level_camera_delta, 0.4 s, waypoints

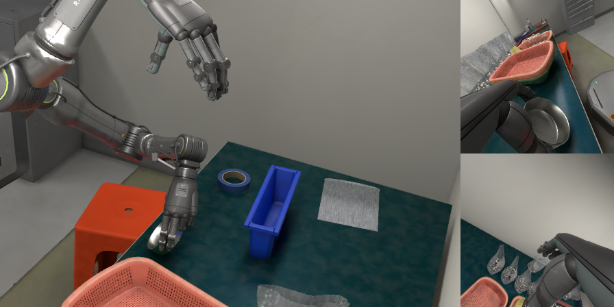R -40 435 977, 0 100 0, 87 0 -49, 114, tips 18 -13 147, 25 124 148, 5 125 149, -15 125 145, -33 123 122. L -85 1099 1385, -11 99 0, 3 0 100, 99, tips 18 3 148, 28 -117 149, 7 -111 149, -12 -51 67, -26 -50 60. Camera 1170, 4 51 86, 100 -8 0

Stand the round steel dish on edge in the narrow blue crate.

R500500500500500500500 L488497500498510475485t500491501i499505501m500504500r500500500l501500500
